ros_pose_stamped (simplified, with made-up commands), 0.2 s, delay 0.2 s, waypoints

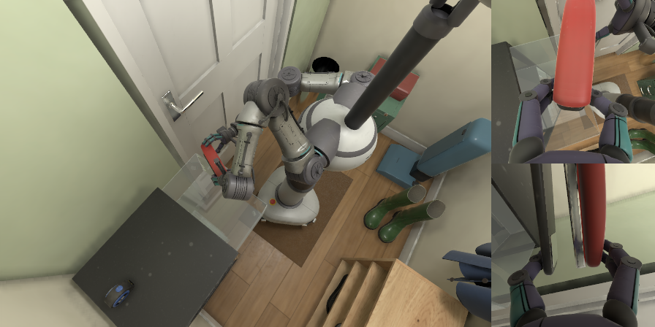R 310 286 1025, 19 98 4, 17 -7 98, 55, tips 0 -34 96, 8 34 96, -8 32 97. L 212 330 1047, 53 -21 -82, -37 -93 0, 22, tips 0 16 95, 8 -17 97, -8 -17 96. Camera 19 481 1708, 22 -31 -92, -80 -60 1
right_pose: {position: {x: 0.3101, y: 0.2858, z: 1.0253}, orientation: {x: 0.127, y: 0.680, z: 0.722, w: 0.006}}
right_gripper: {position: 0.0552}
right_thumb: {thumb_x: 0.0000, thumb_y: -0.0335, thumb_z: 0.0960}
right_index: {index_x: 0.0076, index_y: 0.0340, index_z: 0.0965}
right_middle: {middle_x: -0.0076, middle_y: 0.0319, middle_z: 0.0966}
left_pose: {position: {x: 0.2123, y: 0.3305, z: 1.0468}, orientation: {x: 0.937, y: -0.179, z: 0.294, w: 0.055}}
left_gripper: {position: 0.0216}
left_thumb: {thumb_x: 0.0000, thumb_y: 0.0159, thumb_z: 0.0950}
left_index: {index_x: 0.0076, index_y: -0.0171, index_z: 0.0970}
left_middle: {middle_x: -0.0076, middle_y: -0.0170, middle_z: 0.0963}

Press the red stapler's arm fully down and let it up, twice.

right_pose: {position: {x: 0.3095, y: 0.2852, z: 1.0238}, orientation: {x: 0.127, y: 0.680, z: 0.722, w: 0.006}}
right_gripper: {position: 0.0198}
right_thumb: {thumb_x: 0.0000, thumb_y: 0.0101, thumb_z: 0.0769}
right_index: {index_x: 0.0076, index_y: -0.0072, index_z: 0.0830}
right_middle: {middle_x: -0.0076, middle_y: -0.0089, middle_z: 0.0827}
left_pose: {position: {x: 0.2121, y: 0.3300, z: 1.0471}, orientation: {x: 0.936, y: -0.176, z: 0.298, w: 0.056}}
left_gripper: {position: 0.0074}
left_thumb: {thumb_x: 0.0000, thumb_y: -0.0162, thumb_z: 0.0730}
left_index: {index_x: 0.0076, index_y: 0.0129, index_z: 0.0790}
left_middle: {middle_x: -0.0076, middle_y: 0.0115, middle_z: 0.0811}
